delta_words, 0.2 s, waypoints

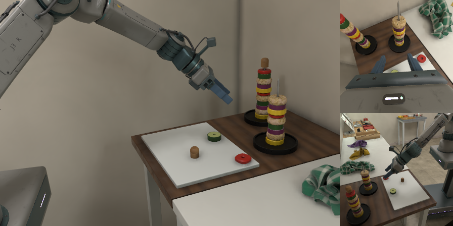R 148 330 963, 71 71 -4, -5 0 -100, 61. Camera 494, -2 36 93, 100 6 0

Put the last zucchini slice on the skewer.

R left 22 down 45 away 13 cw 6
